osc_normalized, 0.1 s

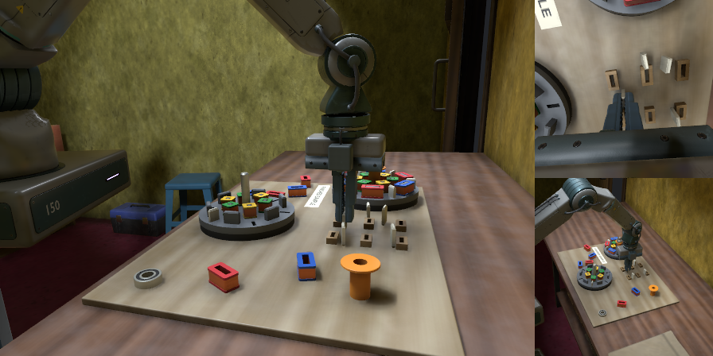R 636 -47 839, 0 0 -100, 96 -28 0, 4. Camera 579 -613 1042, -10 96 -25, 99 9 -5

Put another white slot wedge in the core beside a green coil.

[0.000, 0.000, 0.000, 0.000, 0.000, 0.000, 1.00]
